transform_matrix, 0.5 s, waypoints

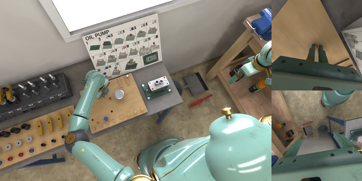R 310 -381 236, 0 0 -100, 0 100 0, 110. L 561 267 32, 0 0 -100, 64 -77 0, 12. Base. Camera 189 211 953, 33 -13 -94, -38 -93 0
right matrix: -1.000 0.000 -0.001 0.310 0.000 1.000 0.000 -0.381 0.001 0.000 -1.000 0.236; gripper: 0.110
left matrix: 0.772 0.635 -0.003 0.561 0.635 -0.772 -0.002 0.267 -0.004 0.000 -1.000 0.032; gripper: 0.012
base: 0.000 0.000 0.000

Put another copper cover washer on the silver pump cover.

right matrix: -1.000 0.000 0.000 0.310 0.000 1.000 0.000 -0.381 0.000 0.000 -1.000 0.235
left matrix: 0.777 0.629 0.002 0.560 0.629 -0.777 -0.002 0.265 0.000 0.002 -1.000 0.042; gripper: 0.009
